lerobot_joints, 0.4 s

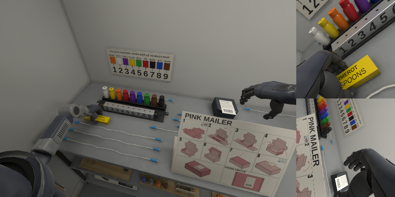R joints 62 79 -58 99 83 -78 -23, 522 -250 1181, 25 -10 -96, 64 77 9, 65, tips 15 6 124, 20 87 125, 4 86 125, -13 87 122, -28 89 109. L joints 78 45 -72 70 54 -48 -18, 528 469 867, 7 0 -100, -100 -2 -7, 37, tips 15 -18 124, 21 -70 125, 4 -70 125, -13 -70 122, -27 -90 109. Torso joints 660. Base. Head 16 43. Camera 113 23 1526, 70 20 -68, 28 -96 0
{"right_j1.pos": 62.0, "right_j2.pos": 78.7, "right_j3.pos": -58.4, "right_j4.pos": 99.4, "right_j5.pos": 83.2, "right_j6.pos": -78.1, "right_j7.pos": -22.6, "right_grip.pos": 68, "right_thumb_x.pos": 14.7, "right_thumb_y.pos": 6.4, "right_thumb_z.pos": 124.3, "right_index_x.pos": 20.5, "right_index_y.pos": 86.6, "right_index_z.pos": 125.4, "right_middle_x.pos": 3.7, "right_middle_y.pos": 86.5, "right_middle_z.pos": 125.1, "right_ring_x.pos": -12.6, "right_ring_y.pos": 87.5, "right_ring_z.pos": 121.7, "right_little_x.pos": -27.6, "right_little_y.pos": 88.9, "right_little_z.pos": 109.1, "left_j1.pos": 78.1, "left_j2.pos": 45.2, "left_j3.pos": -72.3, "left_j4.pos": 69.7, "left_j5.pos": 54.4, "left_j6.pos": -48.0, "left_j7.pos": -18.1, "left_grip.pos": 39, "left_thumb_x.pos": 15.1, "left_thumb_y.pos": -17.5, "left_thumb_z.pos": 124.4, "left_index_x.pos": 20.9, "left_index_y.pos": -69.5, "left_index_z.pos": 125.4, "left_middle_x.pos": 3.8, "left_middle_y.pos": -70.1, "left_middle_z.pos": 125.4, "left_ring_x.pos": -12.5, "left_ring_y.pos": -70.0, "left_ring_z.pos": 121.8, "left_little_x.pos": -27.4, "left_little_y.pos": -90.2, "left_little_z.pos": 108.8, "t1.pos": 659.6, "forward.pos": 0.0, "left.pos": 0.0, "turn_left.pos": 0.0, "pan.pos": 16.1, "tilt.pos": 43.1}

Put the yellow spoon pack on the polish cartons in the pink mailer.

{"right_j1.pos": 62.1, "right_j2.pos": 78.7, "right_j3.pos": -58.4, "right_j4.pos": 99.4, "right_j5.pos": 83.3, "right_j6.pos": -78.2, "right_j7.pos": -22.6, "right_grip.pos": 68, "right_thumb_x.pos": 14.5, "right_thumb_y.pos": 6.5, "right_thumb_z.pos": 124.3, "right_index_x.pos": 20.5, "right_index_y.pos": 87.2, "right_index_z.pos": 125.4, "right_middle_x.pos": 3.7, "right_middle_y.pos": 86.6, "right_middle_z.pos": 125.1, "right_ring_x.pos": -12.5, "right_ring_y.pos": 87.7, "right_ring_z.pos": 121.7, "right_little_x.pos": -27.6, "right_little_y.pos": 88.9, "right_little_z.pos": 109.1, "left_j1.pos": 78.7, "left_j2.pos": 46.6, "left_j3.pos": -71.4, "left_j4.pos": 73.0, "left_j5.pos": 53.9, "left_j6.pos": -51.3, "left_j7.pos": -15.9, "left_grip.pos": 21, "left_thumb_x.pos": 20.1, "left_thumb_y.pos": -63.6, "left_thumb_z.pos": 105.4, "left_index_x.pos": 19.8, "left_index_y.pos": -43.6, "left_index_z.pos": 116.4, "left_middle_x.pos": 4.8, "left_middle_y.pos": -56.9, "left_middle_z.pos": 120.9, "left_ring_x.pos": -12.5, "left_ring_y.pos": -63.0, "left_ring_z.pos": 119.8, "left_little_x.pos": -27.4, "left_little_y.pos": -87.2, "left_little_z.pos": 109.8, "t1.pos": 659.7, "forward.pos": 0.0, "left.pos": 0.0, "turn_left.pos": 0.0, "pan.pos": 16.0, "tilt.pos": 43.1}
